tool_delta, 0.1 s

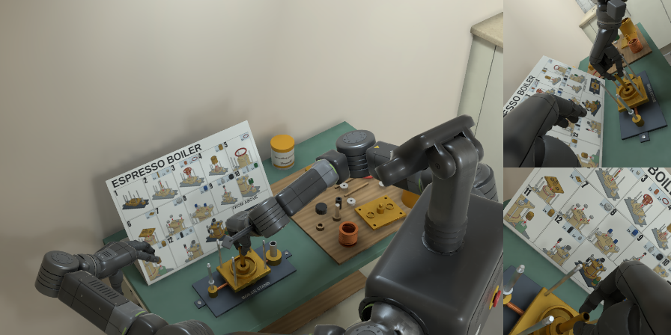R -93 1159 1006, 0 100 3, -60 -3 80, 0, tips 15 37 125, 16 58 126, 7 45 65, -10 42 57, -22 41 52. L -318 1072 857, 19 96 21, -61 28 -74, 96, tips 15 12 123, 21 -106 124, 4 -106 125, -13 -107 122, -28 -104 102. Base. Camera 1281, -4 66 75, 100 6 0

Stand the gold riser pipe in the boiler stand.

R500499505500500500500t501508497i501492498m500499500r500500500l500500500 L500500500 B500500500
